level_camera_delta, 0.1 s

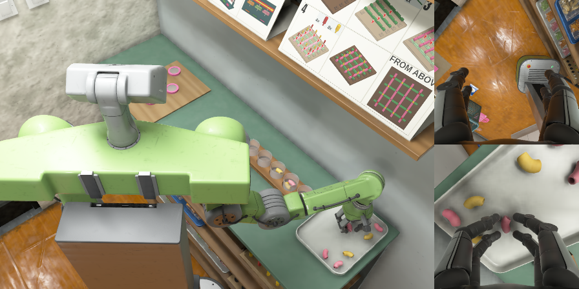R 441 1307 693, 0 100 0, -99 0 -13, 21, tips 18 -18 147, 18 18 147, -18 19 147, -18 -19 147. L -564 1266 848, 0 100 0, 100 0 -2, 126, tips 18 74 147, 18 -74 147, -18 -74 147, -18 74 147. Base. Camera 1333, -1 78 63, 100 1 0

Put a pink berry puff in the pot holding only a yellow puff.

R500505501500499499490t500505500i500495500m500494500r500505500 L500500500500500500500 B500500500
